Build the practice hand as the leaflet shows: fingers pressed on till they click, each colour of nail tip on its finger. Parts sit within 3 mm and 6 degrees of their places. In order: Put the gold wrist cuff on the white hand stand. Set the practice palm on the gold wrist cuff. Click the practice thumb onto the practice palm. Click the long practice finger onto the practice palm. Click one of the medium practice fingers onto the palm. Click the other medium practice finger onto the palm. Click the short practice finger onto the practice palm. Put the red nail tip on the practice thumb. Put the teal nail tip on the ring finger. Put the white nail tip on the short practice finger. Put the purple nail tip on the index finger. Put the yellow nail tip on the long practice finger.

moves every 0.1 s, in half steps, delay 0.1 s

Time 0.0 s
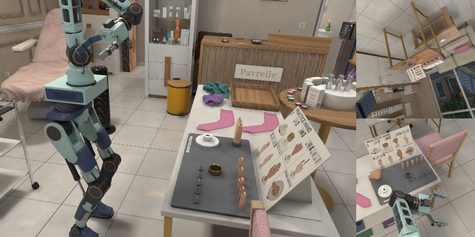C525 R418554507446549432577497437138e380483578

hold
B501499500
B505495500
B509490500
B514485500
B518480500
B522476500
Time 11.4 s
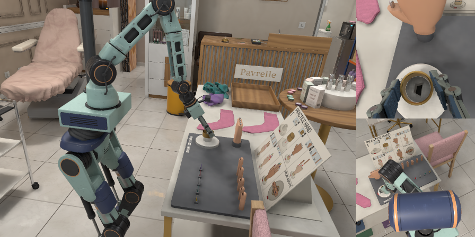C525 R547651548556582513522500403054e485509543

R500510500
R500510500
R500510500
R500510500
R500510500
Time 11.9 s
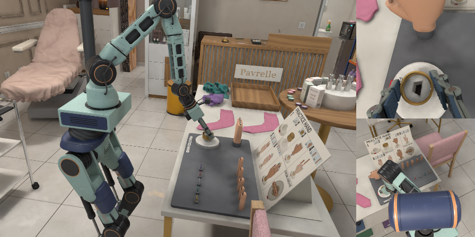C525 R547654548556582513523500403054e487511544

R500512500
R500512500
R500510500
R500510500
R500510500
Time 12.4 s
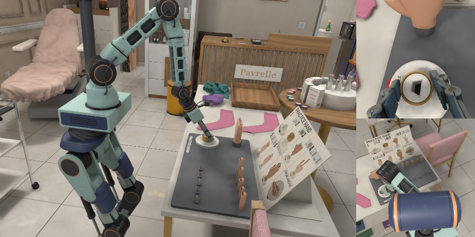C525 R547656548556582513523500403054e489513545

R500500500
hold
hold
hold
hold
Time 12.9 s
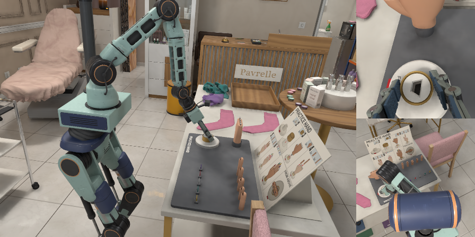C525 R547656548556582513523500403054e489513545

hold
R500500500500500500519
hold
hold
hold
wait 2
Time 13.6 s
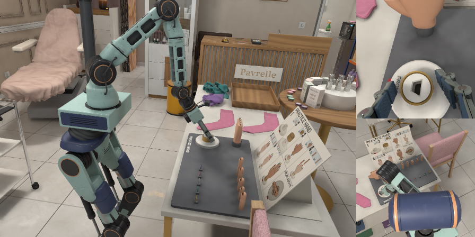C525 R547656548556582513523500403073e489513545

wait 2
R500482500
R499460502499498502500
R501432503499488506500
R503418502497478512476
R510432499497474512500
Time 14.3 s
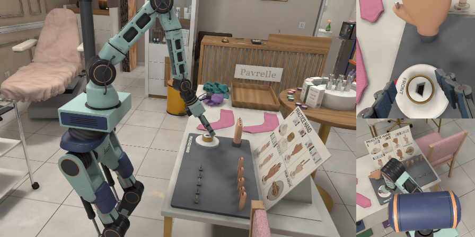C525 R547646548552584515528500404073e483506540

R513456498496476511500
R517472499496478511500
R517472499497478510500
R516470496497478510500
R523468497494474510500
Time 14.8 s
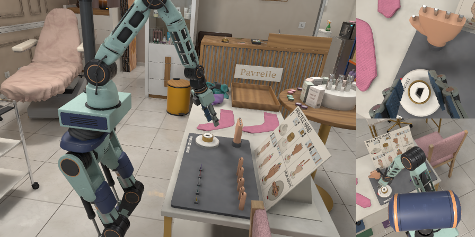C525 R551635547539590521548499412049e479499515

R542462500488460516500
R559458498485446521500
R569460494484440523500
R571468494481438521500
R577472495476438516500
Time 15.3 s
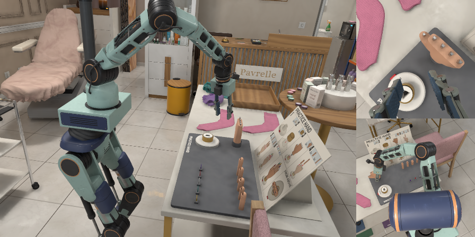C525 R565624545515597519580499440049e488513489

R580478494474442512500
R577488495476448509500
R563504496479458504500
R535522500486476501500
R510526503
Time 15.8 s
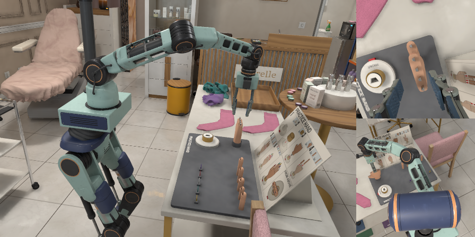C525 R584621542499600501598501482049e506533502

R500518504
hold
hold
hold
hold
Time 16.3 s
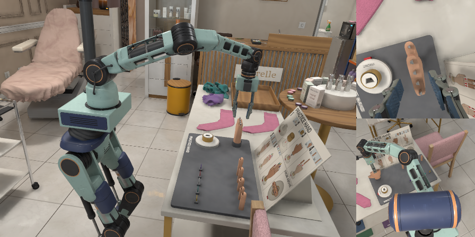C525 R584624543500600500599500484049e507535504

R500520500
R500538500499500497500
R498552499
R498554499
R500548500
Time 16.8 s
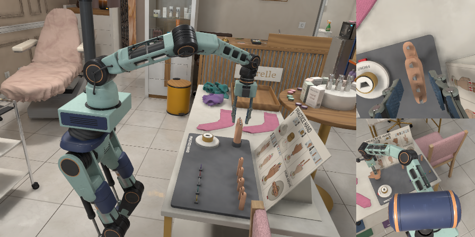C525 R584632543501600499599499484049e508537504

R500536500
R500518500
R500506500
hold
R500500500500500500460
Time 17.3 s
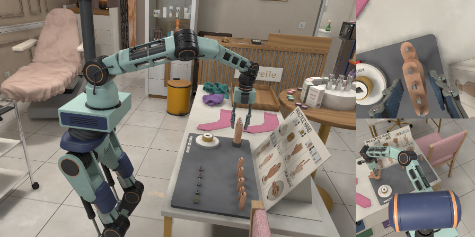C525 R584639543501600499599499484049e510541504

R500500500500500500460
R500500500500500500460
R500500500500500500461
hold
hold
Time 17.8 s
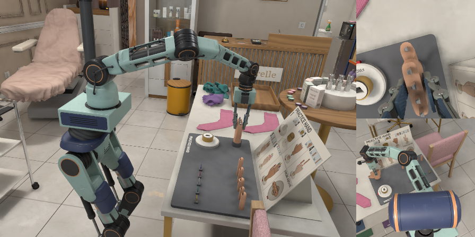C525 R584639543501600499599499484029e510541504

hold
hold
R500480500
R497460501500504500500
R485446502500520500500
R470446503500538500500e477454491
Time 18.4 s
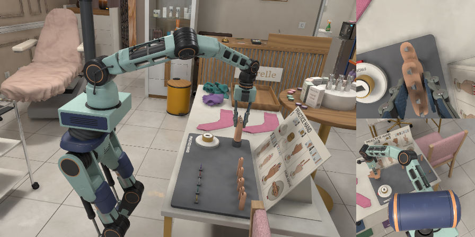C525 R584635543501600499598499483029e509538504

R456458504499554502500e471448490
R443476506501566503500e469446493
R442488507501570503500e469448498
R443488506499572502500e467450504
R446486505499572502500
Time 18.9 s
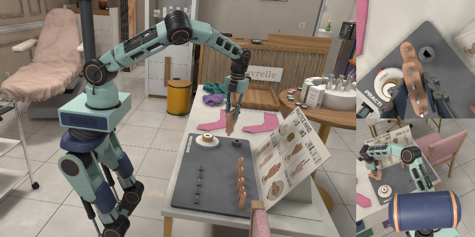C525 R572626544501600499577499436029e501524502

R447488508501572503500
R448488506501570503500
R443488506499570502500
R438490507500570500500
R437496509500566500500
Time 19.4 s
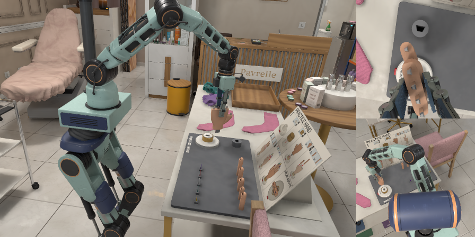C525 R557623546500600500521500402029e491511506

R457510505499548502500
R486524501499526502500e505502503
R500520500
R500508500
hold
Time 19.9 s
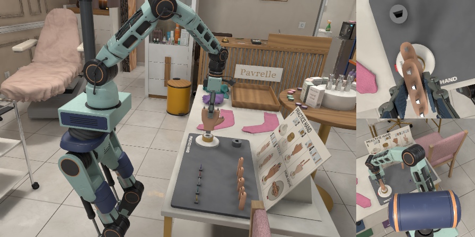C525 R548626547500600500484500401029e487506508

hold
R500500500500502500500
R500502500
R498506499499502497500
R498510499499502497500
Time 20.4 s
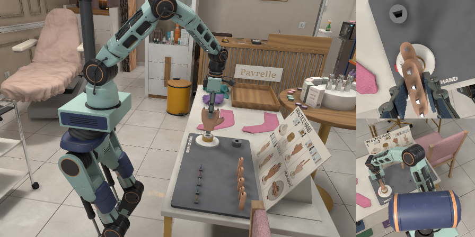C525 R548627547500600500483500401029e487506509

R497510501
R500508500
R501508498
R500510500
R500510500
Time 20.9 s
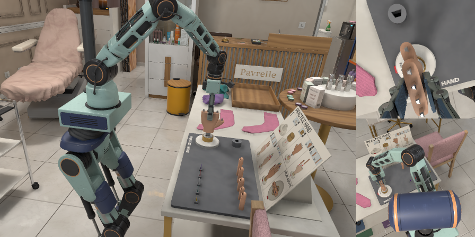C525 R548629547501600499483500402029e488507509

R500510500
R500508500
R500508500
R500508500
R500510500
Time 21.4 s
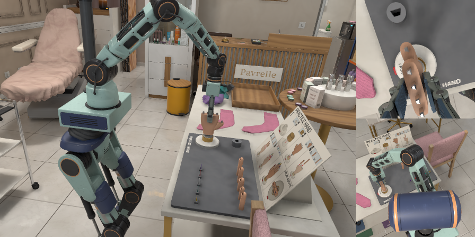C525 R548632547501600499483500402029e489508509

R500510500
R498510499
R498508499
R500508500
R500510500
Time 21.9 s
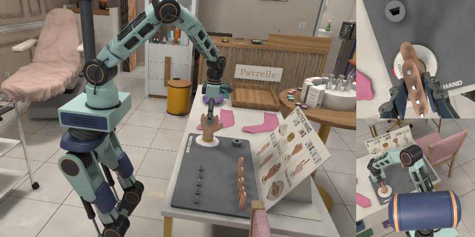C525 R548635547501600499483500401029e490509510

R500500500
hold
hold
hold
hold
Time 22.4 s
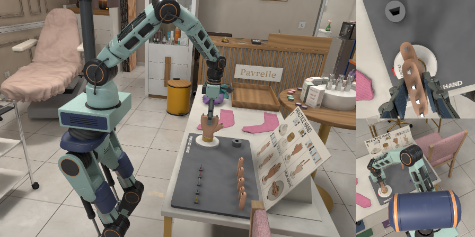C525 R548635547501600499483500401029e490509510

hold
R500500500500500500517
hold
hold
hold
hold
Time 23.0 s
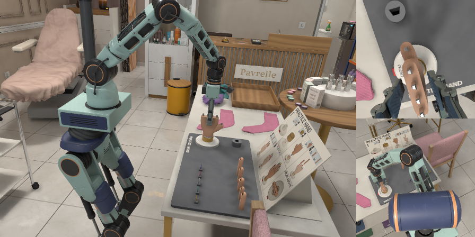C525 R548635547501600500483500401046e490509510

hold
R499482502
R500458500
R501430498500498500500
R503416490500492500494
R511430458500478500500
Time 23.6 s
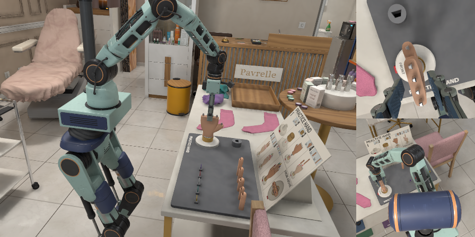C525 R548626547501600500483500401046e486505509

R518460422502466501500
R526496397501456503500
R529520389501448503500e510526429
R528530391500444500500e512534426
R528530386500440500500
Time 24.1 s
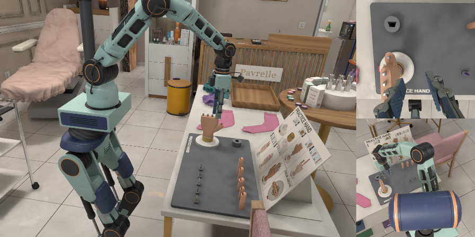C525 R553618527501600500516500401040e482505497

R527530388500438500500
R529532389500436500500
R529530389501436498500
R528530391501438498500
R528530391498440499500
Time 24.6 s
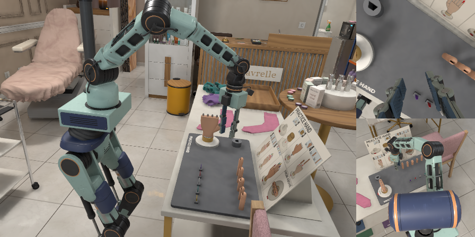C525 R561627493500600501572501430040e484519474

R529530389498442499500
R530530387499446497500e504562446
R528532391499452497500e505566452
R522536408498462499500
R520540428498470499500
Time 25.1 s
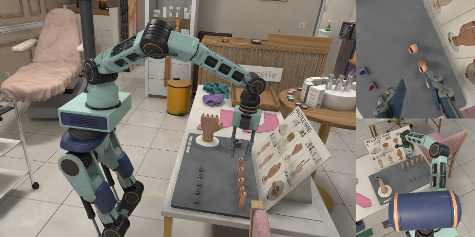C525 R568635466500600501595500469040e486533463

R512538461498482499500
R505532487
R502518501498498499500
hold
hold
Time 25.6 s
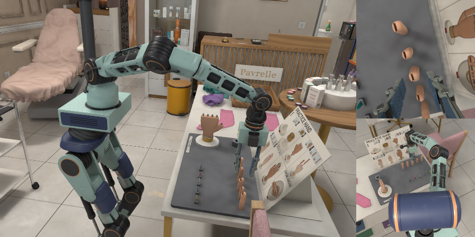C525 R570643456499600500599501484040e489542460

hold
R497518501499500497500
R493536500498500496500
R493550500
R497554501
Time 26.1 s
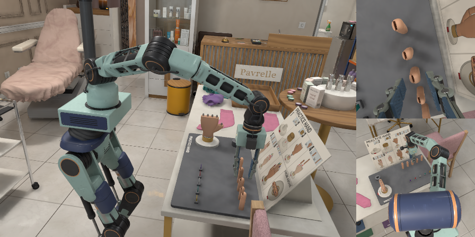C525 R570647456501600499599499484040e488542460

R499550502
R500538500
R500518500
hold
hold
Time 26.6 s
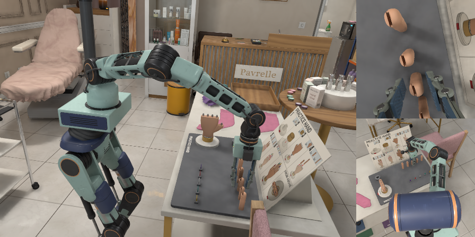C525 R569658456501600499599499484040e490548459

R500500500500502500460
hold
hold
hold
hold
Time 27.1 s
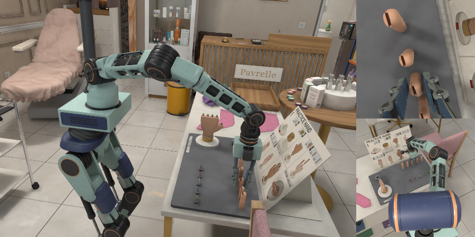C525 R569658456501600499599499483021e490548459

hold
hold
hold
R500482500
R500464500e490482497
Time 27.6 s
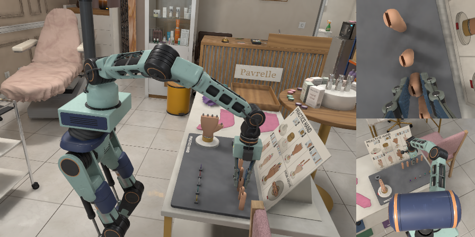C525 R569658456501600499599499483020e490548459

R499442502500508500500e488470500
R498428508500518500500e487458506
R499410525499528502500
R497404545501538503500
R495416571502546501500
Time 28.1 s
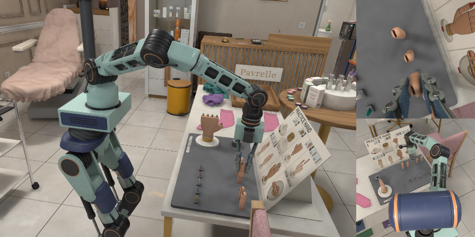C525 R569639460501600498595498468020e487537461

R495436590502550501500
R493458605501554503500
R494474613501558503500e509460552
R493484614500560500500
R493486614500560500500
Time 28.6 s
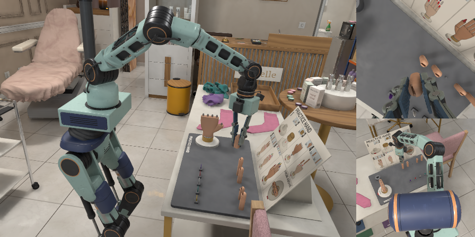C525 R567625486501600499567499426020e487522474

R493488617502562501500
R493488617502560501500
R493486614501558498500
R493486614501556498500e510482562
R494486615500550500500e513490561
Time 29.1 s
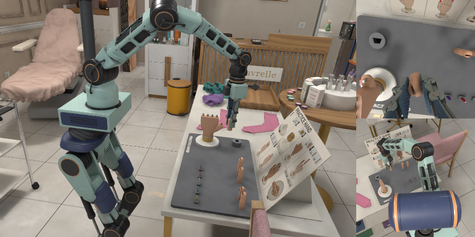C525 R565622518501600499518499402020e489513492

R494490613500544500500e513494564
R495500599500536500500e513500557
R494512576500528500500
R498522543503516499500
R499528513503506499500
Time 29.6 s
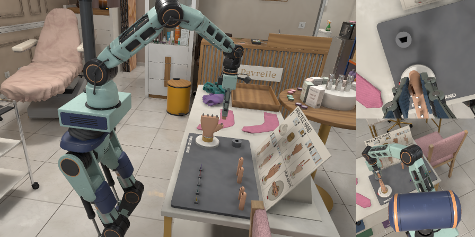C525 R564622544501600499484499401020e493512508

R500520500
R501506498500500500500
R500498500
hold
hold
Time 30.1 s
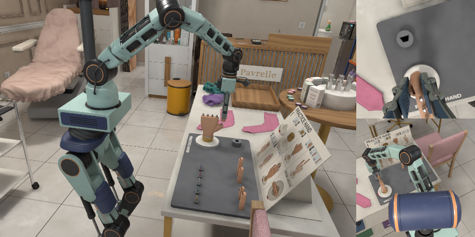C525 R564625544501600499482500402020e494514509

R497502501
R493506500501500498500
R494508499
R494508499
R496510500
R498510499
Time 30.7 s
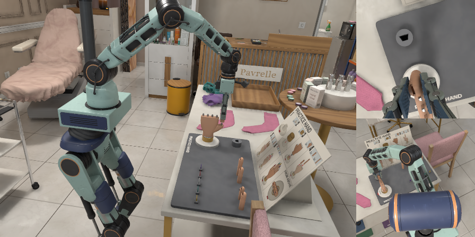C525 R562627544502600500482500402020e494513508

R500510500
R500510500
R500510500500502500500
R500510500
R500510500
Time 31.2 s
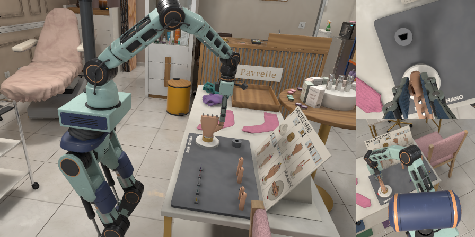C525 R562630544502600500482500402020e495514508

R500510500
R500510500
R499512502
R497516501
R497520501
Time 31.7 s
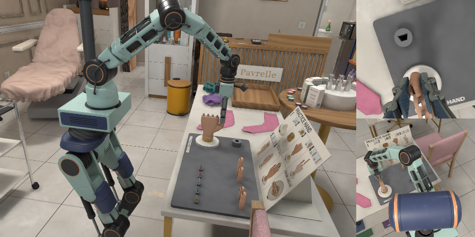C525 R563631544502600500482500402020e495515509

R500500500500500500500
R497498501
hold
hold
hold
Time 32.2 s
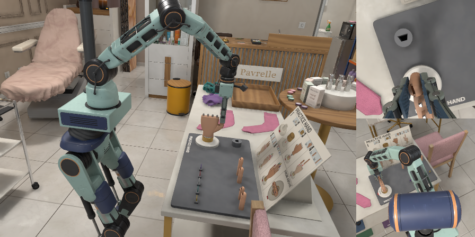C525 R563631544503600500482500402020e495515509

hold
R500502500500500500516
R497502501
R497500501501500503500
hold
R501500498500500500500
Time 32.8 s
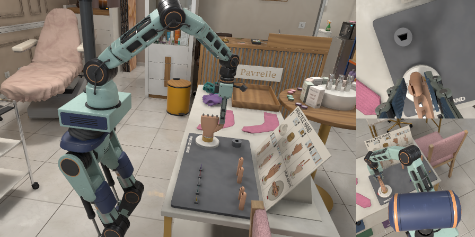C525 R562631544502600500482500402036e495515509

hold
hold
R500480500
R500456500500498500500
R501426494500490500500
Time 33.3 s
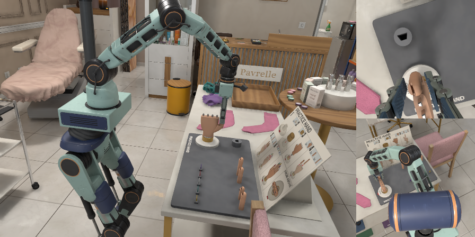C525 R562630544502600500482500402036e495514509

R504414481500478500500
R509442445502458501500
R515486409501442503500
R519516393499432502500e505526429
R518526399499428502500
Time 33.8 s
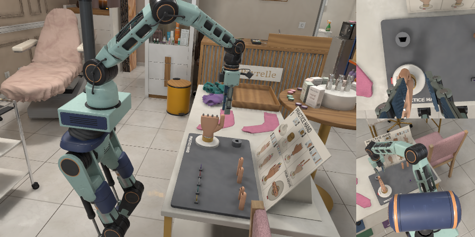C525 R565615530502600500517500402036e489511497

R515528409499430502500
R516528410500428500500
R515528411500430500500
R516528407498428499500
R518528404498428499500
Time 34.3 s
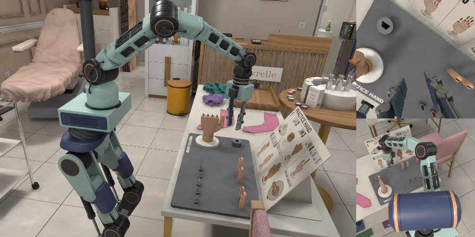C525 R569622507500600500570500428036e490519484

R517532401498432499500
R517538408498442499500
R515542423498452499500e504548458
R509542454498470499500
R503536483498488499500
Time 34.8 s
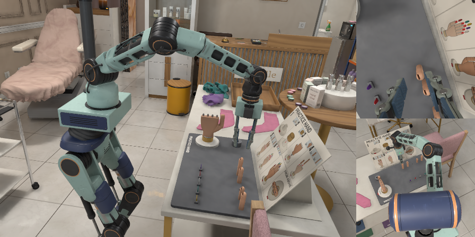C525 R573631483500600499598500478036e491531471

R500520500
R501506503
hold
hold
R499518502
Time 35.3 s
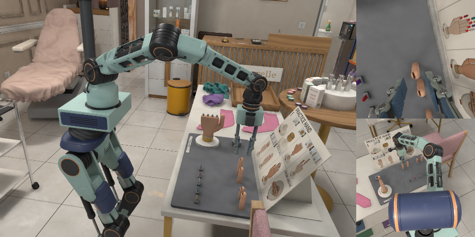C525 R573636481501600499599499484036e492534470

R500538504
R501552503
R502554501
R500546500
R500536500
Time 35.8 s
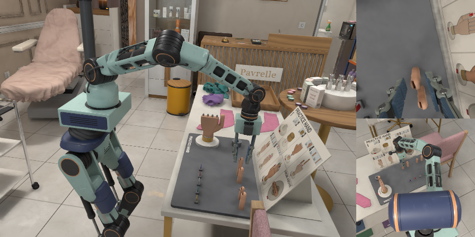C525 R574648481500600499599499484036e495539470

R500518500
hold
hold
R500500500500500500464
hold
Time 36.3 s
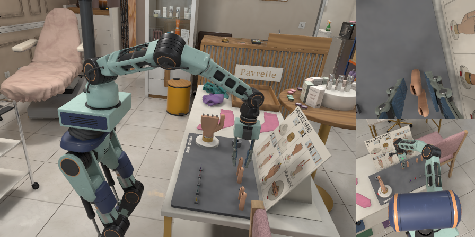C525 R574651481501600499599499484036e496541470

hold
hold
hold
hold
hold
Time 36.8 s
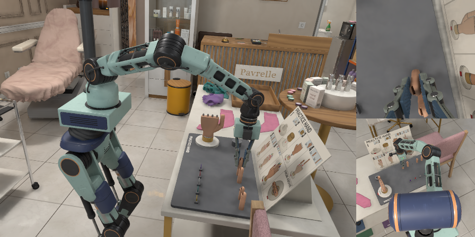C525 R574651481501600499599499484017e496541470

hold
R500482500
R498462503500502500500
R492444521500512500500e485464505
R485438545500528500500
R474438571500544500500
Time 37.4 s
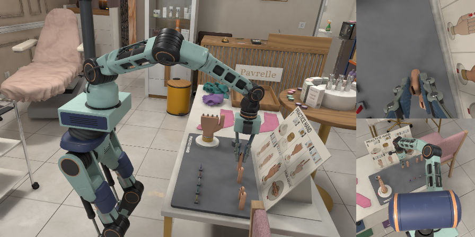C525 R573644483501600499598499480017e494536470

R467440590502558501500
R466442596501566503500
R468444593501570503500
R469444591502572501500e483446553
R467444590502572501500
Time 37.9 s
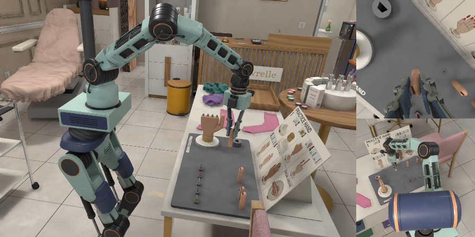C525 R565628506501600499574498433017e490518483

R468446588502570501500
R470446589502572501500
R468444593500570500500
R466442596500566500500
R469452591500554500500
